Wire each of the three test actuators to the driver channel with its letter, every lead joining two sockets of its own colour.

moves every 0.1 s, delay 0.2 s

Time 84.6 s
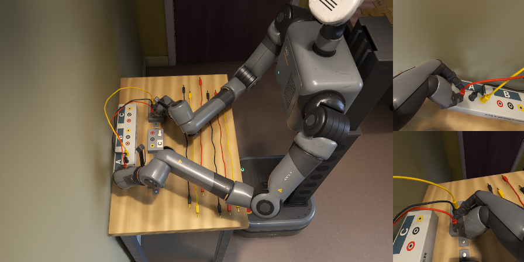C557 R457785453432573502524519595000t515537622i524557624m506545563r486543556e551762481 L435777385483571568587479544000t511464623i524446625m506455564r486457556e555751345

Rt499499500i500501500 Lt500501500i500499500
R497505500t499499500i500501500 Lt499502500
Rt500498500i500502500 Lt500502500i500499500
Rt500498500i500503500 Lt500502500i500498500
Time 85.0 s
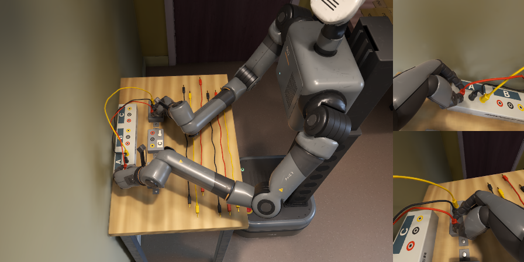C557 R457786453431573502524519595000t515535623i525558625m506545563r486543556e551762481 L435778385482571568587480544000t511466623i524444625m506455564r486457556e555751345

Lt501505500i500494500m500500502r500501502
Ri500503500 Lt504504500i501494499m500501505r500501505
Ri500504501 L500501500t504502501i500495500m500502507r500501505
Lt504500500i500498500m500501508r500501505
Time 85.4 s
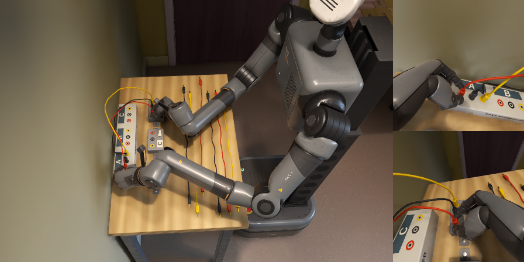C557 R456787453431573502524519595002t514533623i525559624m506545563r486543556e551762480 L436779385482571568587480544005t511469623i525440625m506455564r487458557e555751345

Ri500504501 L500500500m500500506r500501505
R500497502i500504501 L500496499t502499500i500501500r500501505
R501492502500499500500i500504501 L500492498m500500502
R502483502500498500500i500504501 L503484497498500500500m500500501
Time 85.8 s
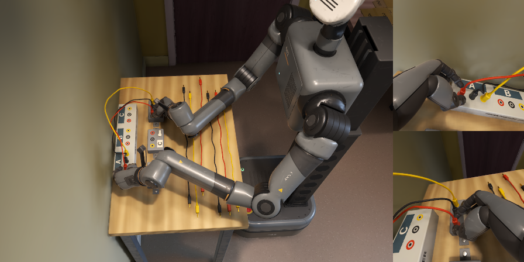C557 R456786453431573502524519595003t514533623i525560624m506545563r486543556e551762480 L436779385482571568587479544007t516470623i525437625m506456573r487459564e555751345

R503475504500496500500 L506477496496501500500m500500501e500492489
R503469508500492500500i500503500 L510472496493502499500
R502466512500488500500t501498500i500499499m500499505r500499504e501502522 L514470496489502499500
R501468518500485500500t502498501i500499500m500498507r500498506e502502528 L517470496485503500500
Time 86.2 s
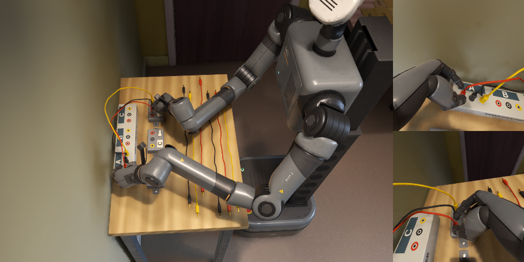C557 R457778454432573499519519596005t514533623i525563625m506545563r486543556e552762484 L437771383483574565588481544006t517470624i525438625m506456575r487460566e555748341

R501473524501483499500m500498507r500498508e505502531 L519473495483504499500
R503479526504484498500m500500506e506501531 L522478494483504499500
R505485525506485497500t501499500m500500505r500500504e506499529 L524483492483504499500
R509492522508487494500e506498526 L526489491482504499500
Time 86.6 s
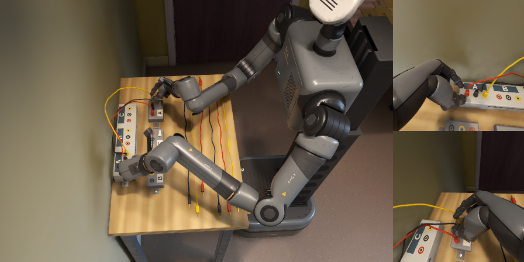C557 R458765462435574484496518598005t516531624i525563625m506543570r487540563e553763497 L446759381486587547589490544006t517470624i525438625m506456575r487460566e556743335

R512495518511488493500m500500502r500500502 L527495491482504499500
R513498517513489493500 L528502491483503499500
R513499516513490493500 L529506492483503499500
R514499516513490492500 L529509492482504499500
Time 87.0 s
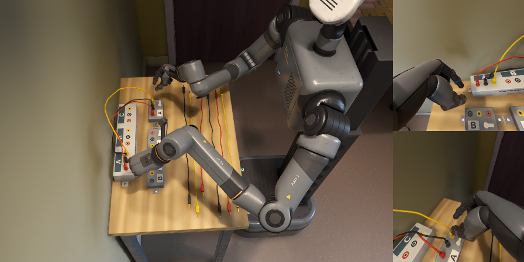C557 R462762471445582483478505597006t517530623i525563625m506543575r487540566e556762508 L457756376489597523591500541006t517469624i525438625m506456575r487460566e560740329

R514500516513490492500 L529510493482504499500
R514500515513490492500 L529512495482503498500
R514499515513490492500 L529513497482503499500
R513500515513490492500e505490524 L528516499483504499500e507495493
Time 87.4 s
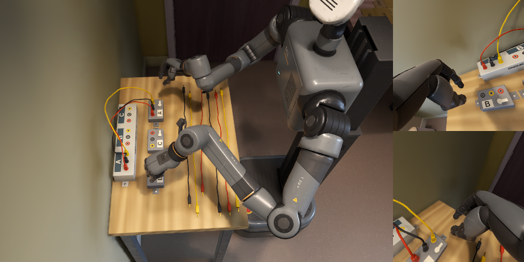C557 R468762478455589492464491593006t517530623i525563625m506544575r487540567e557760514 L469759372491600500593508535006t517469624i525438625m506456575r487460566e564738325

R514500515513489492500 L528517501483504499500
R514499515513489492500 L528518503482503499500
R514500515513490492500 L528519504482503499500
R514501515513490492500 L528519504483503499500
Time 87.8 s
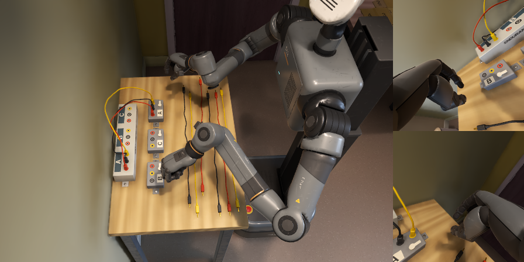C557 R475762486468594506446477581006t517530623i525563625m506544575r487540567e560755527 L483767371492595470595516526006t517469624i525438625m506456575r487460566e568737322

R514503513513490492500 L528519504483503499500
R514505511513490493500 L527521503483503498500
R514508509513489492500 L526522503483503498500
R514511508513489492500 L523522503486503499500e499507506
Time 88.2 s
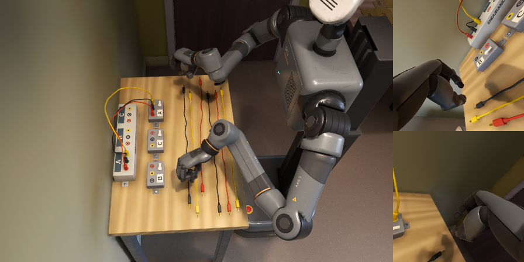C557 R482763493477595521431469566006t517530623i525563625m506544575r487540567e564750535 L495775372491584446596521517006t517469624i525438625m506456575r487460566e569740324

R514513506513490492500 L519520503489502500500e500506504
R515514505513490492500 L514515502493501500500
R515514505513490492500 L509511501497501499500
R515514506513490493500e505486513 L505506500499500499500
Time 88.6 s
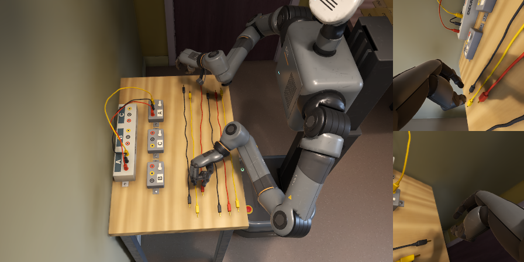C557 R488768497483591537418466546006t517530623i525563625m506544575r487540567e567745542 L505783373490572431597522509006t517469624i525438625m506456575r487460566e569743327

R515515505513489492500
R515515505513489492500
R515515505512490492500
R515516504512490492500
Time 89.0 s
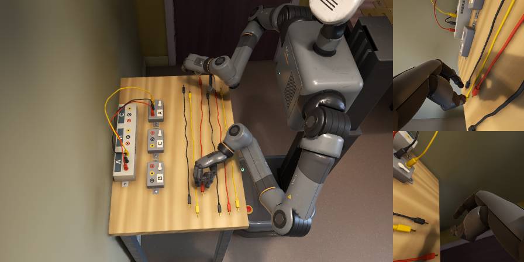C557 R495774500485584553409468525006t517530623i525563625m506544575r487540567e569739547 L507785373490571430597522508006t517469624i525438625m506456575r487460566e570743327

R514517503512490493500
R513517502510492494500
R512517501508494495500
R509514500505496497500
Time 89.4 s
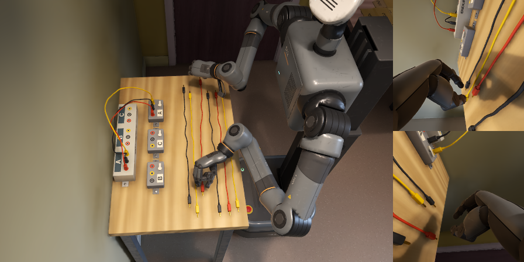C557 R501780502485575564404475507006t517530623i525563625m506544575r487540567e571737549 L507785373490571430597522508006t517469624i525438625m506456575r487460566e570744327

R506510500503498498500
R503505500
hold
hold
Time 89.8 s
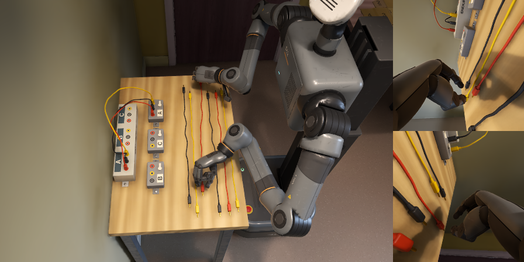C557 R505786503485570570402480499006t517530623i525563625m506544575r487540567e572737549 L507785373490571430597522508006t517469624i525438625m506456575r487460566e570744327

R500506500 L500506503500498500500
R501512500e498502499 L500511506500496500500
R501516500 L499515507500496500500
R500516500 L499516505500497500500
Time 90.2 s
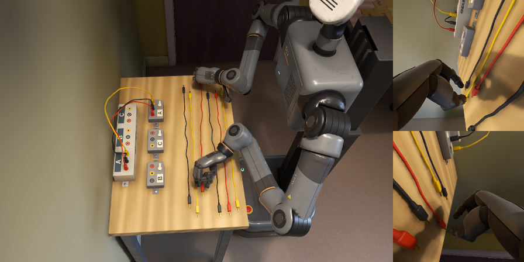C557 R505787503485570570402480499006t517530623i525563625m506544575r487540567e572738549 L507786374491571430597522509006t517469624i525438625m506456575r487460566e570744328

R500513499 L500513502
R500508499 L501509501
R500504500
hold
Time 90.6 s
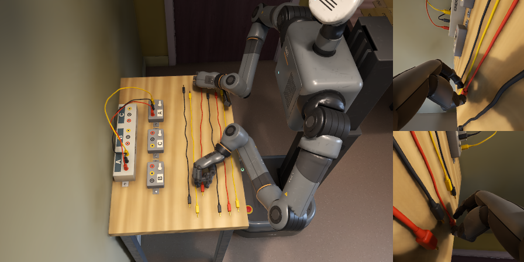C557 R505794503485570570402480499006t516530623i525563625m506544575r487540567e572740548 L506793376494571429597522514006t517469624i525438625m506456575r487460566e569749332

hold
Rt502502501i500496500 Lt502499500i500502500
Rt501504501i499494500 Lt502496500i500505500
Lt501496500
R500502501t501506500i499492499 Li499505500
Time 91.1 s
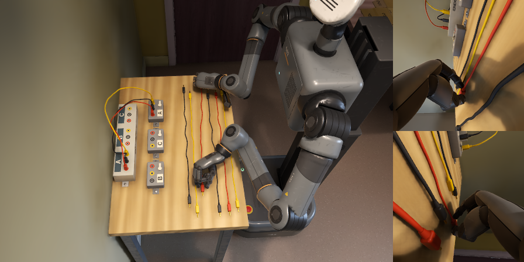C557 R505794502485570570402479499004t515532624i525561626m506544575r487540567e572740548 L507793376494571430597522514004t516468623i525439625m506456575r487460566e569749332

Rt501507499i499491499 L500502499t501496500i500507499
Rt501503499i500495498 Lt501498499i500505498
Rt501507497i499490496m500500499r500500499 Lt501492497i499509496m500500498r500500498
Rt502512496i499485494m500500497r500500497 Lt502487496i499514494m500500497r500500497
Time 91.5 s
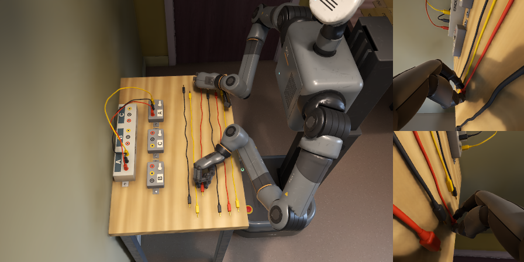C557 R505794502484570570402479499000t516535624i524559627m506544575r487540567e572740548 L506793376493571430596523514000t516465624i525441626m506456575r487460566e569749332

Rt502515495i498482493 Lt502487496i499515494
Rm500500497r500500497 Lm500500497r500500497
Rm500500497r500500497 Lm500500497r500500497
Rt504513496m500500497r500500497 Lm500500497
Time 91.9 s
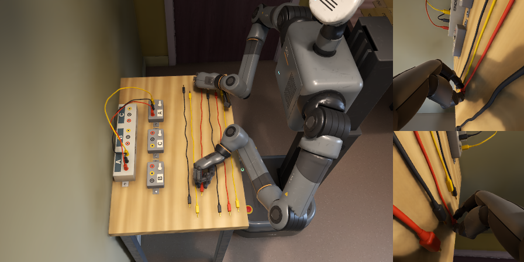C557 R505794502484570570402479499000t514537623i524558626m506544572r487540564e572740548 L506793376493571430596523514000t515463623i525442625m506456572r487460563e569749332

Rt505513496m500500497r500500497 Lm500500497r500500497
R501501500 L501501500
R501497499498500499500t505514495i499482492m500500497r500500497 L501496500502500499500t504488496i499516494m500500497r500499497
R500490496496500499500 L500489500504500500500
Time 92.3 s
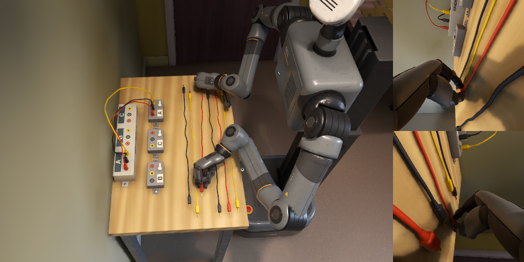C557 R505794502484570570402479499000t515537623i524558626m506544568r487540560e572740548 L506793376494571430596523514000t515463623i524442625m506456568r487460560e569749332

R497479490493500500500t505513496i499484494m500500497r500501497 L498479501507500502500t504489497i499513495m500500497r500499498e500492492
R493471484490500500500t504509498i499490497m500500497 L497471502510499503500t503494498i499508497m500500497r500499498e500490491
R488466479488501500500t504508498i499492497m500501498r500501499 L496466503512499504500t503495499i499507498m500499498r500499499e502491491
R483463476487501500500r500502500 L494464504513499504500e503492492
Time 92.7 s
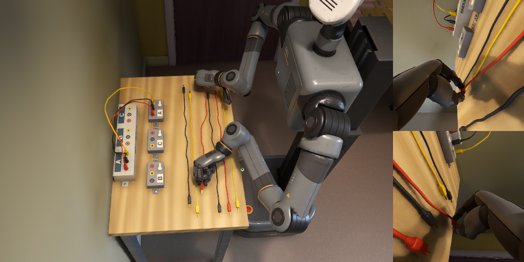C557 R504786498485577562402480501000t514536623i524556625m506544565r487541557e572739548 L506785377492578437596523517000t515464623i524443625m506456565r487458557e570746329

R480463473486501500500t504509498 L491464504514498504500e501493494
R479465472486501500500r500501500 L487465504515498505500e500495497
R480466471485501500500 L484467504515498505500e498497498
R481467470485501500500 L482468504515497504500e496498500
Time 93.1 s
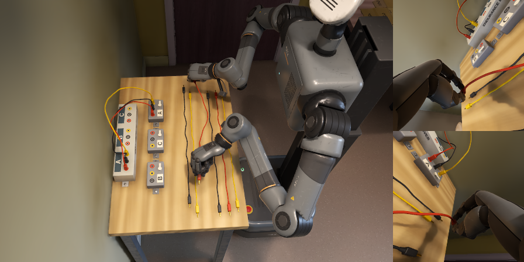C557 R497773487486587547402481506000t515535624i524557625m506545564r486543557e567741545 L502772379488587453594525523000t516465623i524443625m506455564r487458557e571743326

R481470470485502500500 L481470504515497505500e495500502
R479473470484502500500 L482472504515496505500e496502503
R475475470484502500500 L483475504515496504500e496504505
R470477470485502500500i499491497 L483477504515496504500e496504506
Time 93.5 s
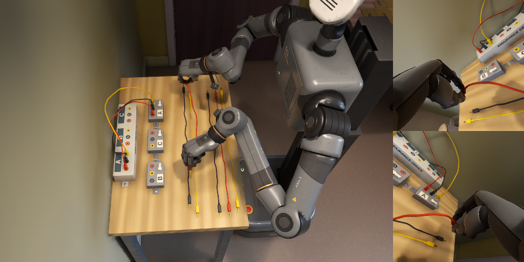C557 R487758471488597523402485514000t515535624i524557625m506545564r486543557e554748533 L493757381482595476590525535000t516465623i524443625m506455564r487458557e569743327

R467480470485502500500t504512496i499489496 L482480504515496504500
R465483470485502500500t504510497i499491497 L480484504515496504500
R463488470485502500500t504511496i499489496 L478489504515495504500
R462493470485502500500t504512496i499487495e479497475 L477492504515495503500
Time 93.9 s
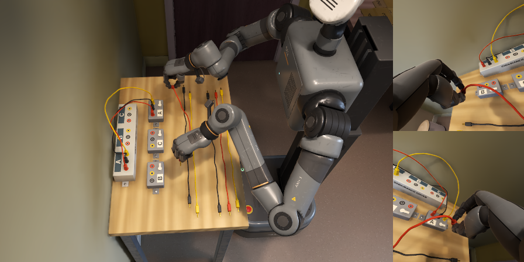C557 R473749457490599501403490520000t515536624i524557625m506545564r486543557e542749519 L485748384478597497587521545000t516465623i524443625m506455564r487458557e567745330

R461497470485502500500t504514495i499486494r500500499e481496476 L476496504515495503500
R460498470485503500500t504515495i499484493m500500499e484496475 L476498504515495503500t502492497
R461500470485503499500t504517494i498483493e486495474 L476500504515495502500t502493498i499506498
R462502470484503499500e487494475 L477503505515494502500t502492497i499507497
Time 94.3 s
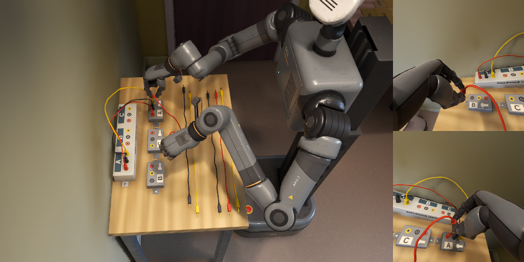C557 R456747442492597479403497525000t515536623i524557625m506545564r486543556e533747507 L474745386473595518582513556000t516465623i524443625m506455564r487458557e564749335

R465506469484503500500 L479507505516493502500t502492498
R468508470484504500500 L481512505516493502500t502491498i499509497
R474512472484504499500 L484518505516494501500t503493498i500507497
R480517476484504499500 L488523504516494501500i500506498
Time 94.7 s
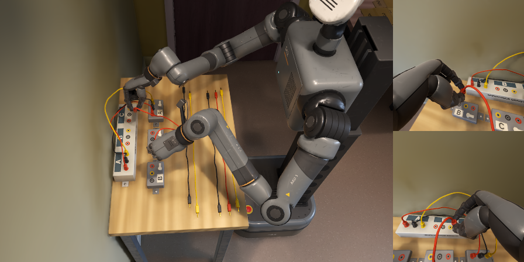C557 R441748427493590457405506529000t514536623i524556625m506545563r486543556e528745495 L464748389468587537576501565000t515465623i524443625m506455564r487458557e564753342

R486521483485504499500e503504496 L492528503515493501500e516512509
R491524489486503499500e504505505 L495531502514493500500i500507498
R495529496489503499500e509509505 L498535501511495500500
R498534500492502499500e512512503 L499537500508497500500t502494499
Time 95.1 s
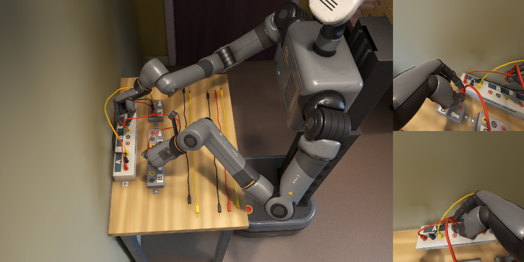C557 R434756418493578438406517531000t514536623i524556625m506545563r486543556e529746492 L460760391463576553569485570000t516465623i524442625m506455564r487458557e570759346

R499533500495501500500t506514496i499486494e511510501 L500536500504498500500
R500531500t506509498i499490497 L500531499502499500500
R500522501t506508498i499492497 L501521500
R500513501m500500501r500500501 L501512500
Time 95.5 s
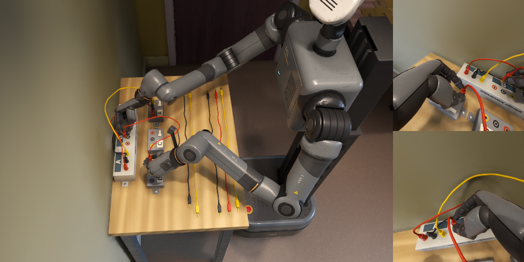C557 R434770417493573432407520531000t515535624i524557625m506545563r486543556e534750492 L459775391461572558567479571000t516465623i524443625m506455564r487458557e577762349

Rt503509498 L500506500
R501501500
hold
hold
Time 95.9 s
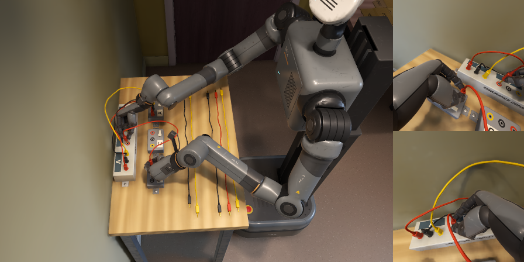C557 R434774417493573432407520531000t517535624i524557625m506545564r486543557e534751492 L459779391461572558567479571000t516465623i524443625m506455564r487458557e578762349

hold
hold
hold
hold
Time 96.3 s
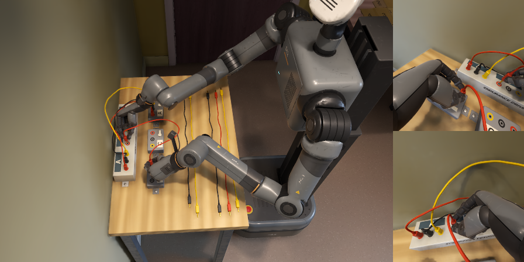C557 R434774417493573432407520532000t516535624i524557625m506545564r486543557e535751492 L459778391461572558567479571000t516465623i524443625m506455564r487458557e578762349

hold
hold
R500501500501500500500 L501501501
R501503499502500500500 L501502501
R501504499502500500500 L501504501
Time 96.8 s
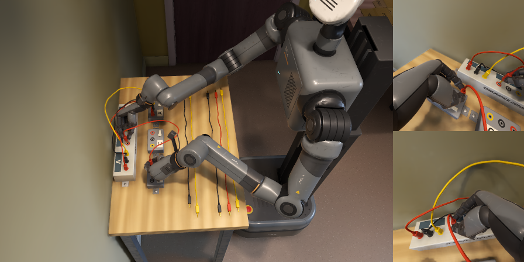C557 R434774417493573432407520532000t516535624i524557625m506545564r486543557e534751492 L459778391461572558567479571000t516465623i524443625m506455564r487458557e578762349

R500504500 L500505500
R500504500 L500505500
R500505500 L500504500
hold
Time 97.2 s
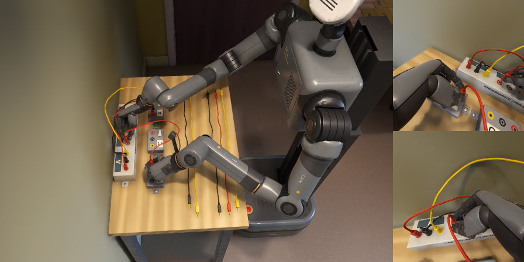C557 R434775417493575434407519532000t516535624i524557625m506545564r486543557e535751492 L459780391461572558567479571000t516465623i524443625m506455564r487458557e578763350

hold
L500501500t502493498i499506498
hold
Lt502491497i499507497
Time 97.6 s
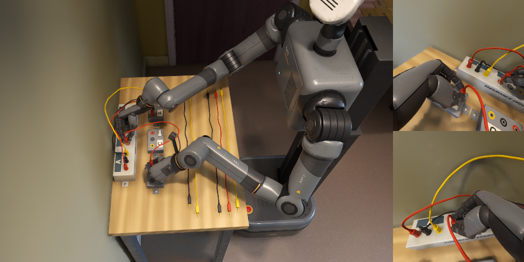C557 R434776417493575434407519532000t517535624i524557625m506545564r486543557e535751491 L460781391461572558567479571000t516465623i524443625m506455564r487458557e579763350

Rt502511497i499490497 Lt503488496i499511496
R499503500500496499500t502515495i499486495 L499503500500504500500t504481493i499518492m500500501
R498506500500492499500i499485494 L498505499500507500500t504485495i499515494m500499500
R497509500500491500500t503518493i498482492 L497507499500509500500t504483494i499517493
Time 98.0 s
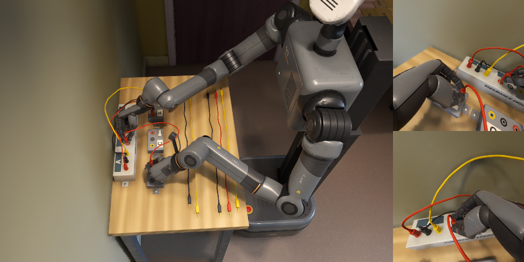C557 R434776417493575434407519532000t516535624i524557625m506545564r486543557e535751491 L460781391461572558567479571000t516464623i524442625m506455564r487458557e579763350

R496511499500493500500t504521492i498480491 L496509500501508500500t504480492i498519491m500500499
R498511499500502500500t505524490i498478489r500500499 L497510500500498500500t505478491i498522490
R501513499501513499500t506527489i498475488m500500499e506506497 L500511501500487499500t505475489i498524488
R502513499501518499500t506529487i498473485e506506497 L501512502500481499500t506472487i498526486
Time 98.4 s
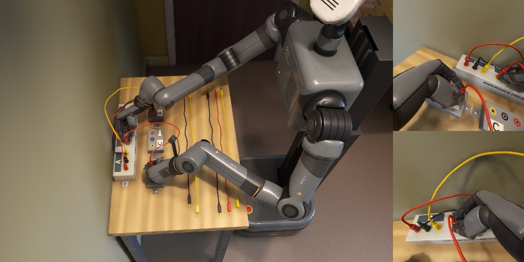C557 R433778417500574433404519521000t515536623i524556625m506545564r486543557e533749493 L459783391467571562575480563000t516464623i524443625m506454564r487458557e578761346

R500513499501517499500t507530487i498472485e504504498 L499511502500483499500t506473488r500499499
R498512499501504499500t507529487e498499504 L497508500500496499500i498527486
R495510499501491499500 L496508499499509499500
R495509499501490499500 L496508499499509499500
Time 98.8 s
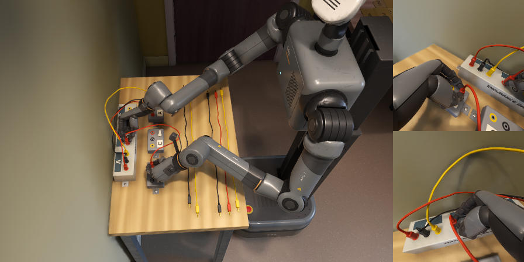C557 R434780417485574435411519541000t514537623i524556625m506545563r486543556e534751493 L460784392454571554560480578000t514462622i524443625m506455563r486457556e580765355

L496508499500504499500
hold
hold
hold
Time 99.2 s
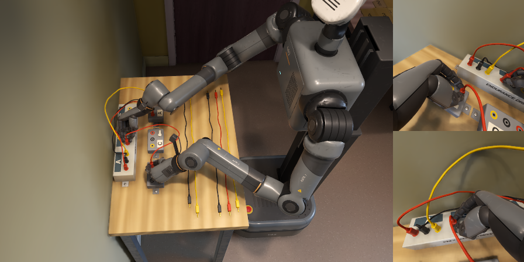C557 R434780417492574434407519532000t514537623i524556625m506545563r486543556e532749495 L459784391460571558567480571000t514463622i524444624m506455563r486457556e579764352

R498504500t508528488i498473486 L498503500t508475489i498525487
R499500500t508526489i498475487 L498499500t507477491i498523489e498497496
R499497500t508524490i498477488 L498497500t507479491i498522489e497497496
R499495500t508523491i498478489 L498495500t507480492i498521490
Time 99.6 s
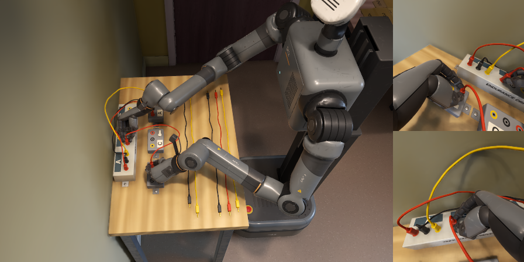C557 R434779417493575434407520532000t514537623i524556625m506545563r486543556e533749495 L459784391460571558567479571000t514463622i524443625m506455563r486457556e579763351

Ri498478490 L499495500500500500500i498520491
Rt508522492i498479490 Lt508481493i499519492
hold
Rt508521492i498479490 Lt508482493
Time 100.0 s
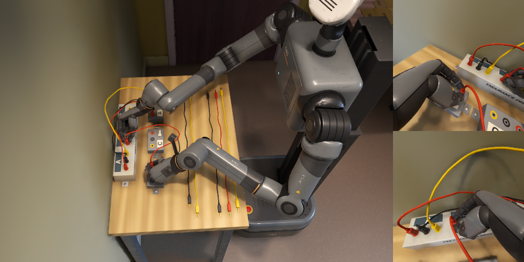C557 R434779417493575434408520532000t514537623i524556625m506545563r486543556e532749495 L459784391461572558567479571000t514463622i524443625m506455563r486457556e579763350

Ri498480491 L499497500
R499502499 L499501501i499518491
R499508499 L500504501t506486495i499514494
R499508499t509521492 L500505501t502495499i500505499
Lt499501500i500500501
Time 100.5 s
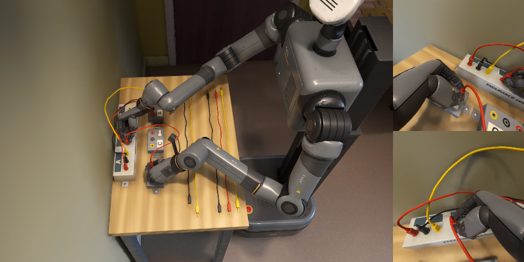C557 R434779417493575434407519532000t514536623i524556625m506545563r486543556e533749495 L460784391461571558567480571000t515463622i524443625m506455563r486457556e579763351

Lt499502500i500499500
Lt500502500i500499499
Lt500502500i500498499
Lt500503500i500497500
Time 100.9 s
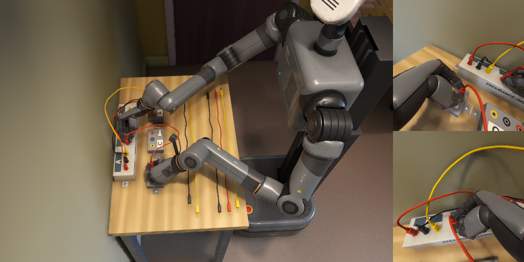C557 R434780417492574434407519532000t515536623i524556625m506545563r486543556e533749495 L460785392460571558567480571001t514465623i525441625m506455563r486457556e579763351

Li500497500
Rt506516495i499485494 L499500500m500500501r500501501
Rt502505498i500495498 L499497499t501501501m500501505r500501505
Rt500499500i500501500 L500492497t502501501m500500506r500503506
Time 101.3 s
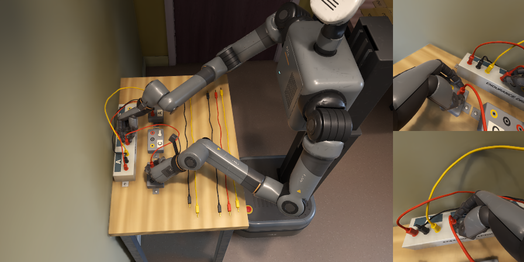C557 R434780417492574434407519532000t515536623i524556625m506545563r486543556e533749495 L460785392461571558567479571005t514468623i525438625m506455563r486457556e579763351

R499503500t500499500 L501485495498501499500m500500506r500502507
R500497501t500499500i500502500 L503479495496501499500m500500506r500501506
R503485504501500500500t500499500i500503500 L504473496492502498500t501500500m500500505
R508473505504499500500t501497500i500505500m500500502r500499502 L506470497489504497500m500501504r500500503
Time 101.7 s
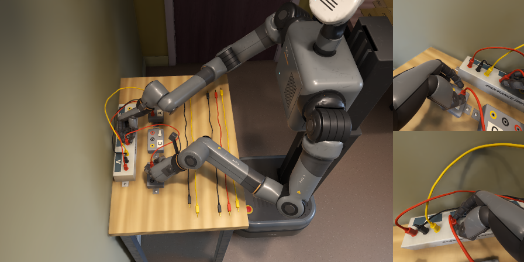C557 R434780417493575434407520532002t514533624i524557625m506545563r486543556e533750495 L460778390462573556567481571006t516469624i525437625m506456571r487460564e578762349

R513464505507499500500t502497500i501505500m500500506r500499505 L507471496486505496500e482488486
R517458505510498500500t502498500i500503500m500498507r500498508 L508475495484506496500
R521455504514498500500i500501500m500499508r500498507e487485508 L509478492483506496500
R525455502517497501500m500500506r500499505 L510482490483506495500
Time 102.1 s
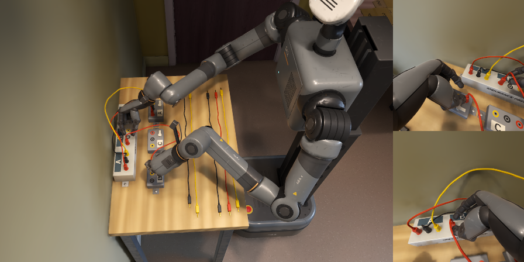C557 R439765420493581442407516533007t516530624i525563625m506544568r487541561e531747498 L464767388469585542571492569006t517469624i525437625m506456575r487460567e571758344

R529460504518497500500r500500503 L511486487483506495500
R531468509517497500500m500501502r500500502 L512490485483506496500
R534480516518496500500m500500501 L513494483483506496500
R536491522518497500500m500500501 L513497482483506495500
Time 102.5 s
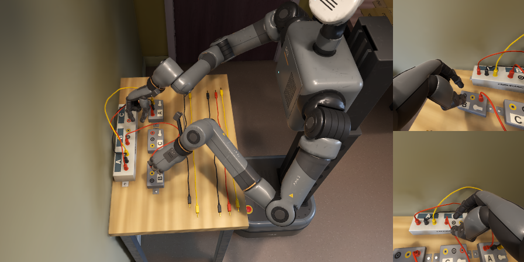C557 R451749423494593463405506532007t516530624i525563625m506544574r487540566e526741500 L469761381478595520577504564006t517469624i525437625m506456575r487460567e567753338

R531500529518497500500 L513499482483506495500
R523507534518497499500e505496524 L513501482483506496500
R512513539518497499500e505494527 L513503483483506496500
R504516542518497499500e507493529 L513505485483506495500e502486485
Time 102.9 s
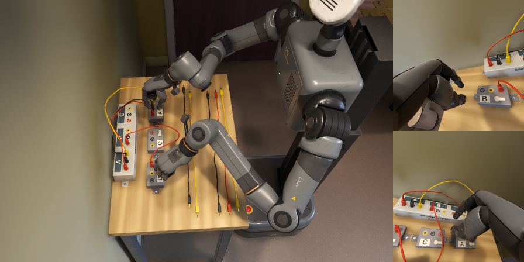C557 R464747437493599489404497528007t516530624i525563625m506544575r487540566e527740508 L475760372486599496583514554006t517469624i525437625m506456575r487460567e568747332

R499518544517497500500 L513509488483506495500
R496518545517497500500 L513512491483506496500
R496519545518497500500 L514517495483506496500
R498519544518497500500 L514519498483505496500
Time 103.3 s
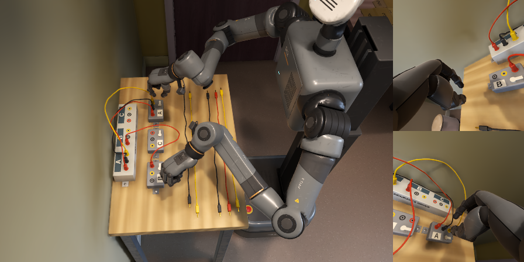C557 R464754454493599512403490523007t516530624i525563625m506544575r487540566e530738518 L481763367491596475588519543006t517469624i525437625m506457575r487460567e569743327

R504522541517498500500 L513521499483505495500
R511524536517498500500e515493523 L513522499483506495500
R521526531517497501500e516494521 L514523499483506496500
R528528526517497501500 L514524499484505496500
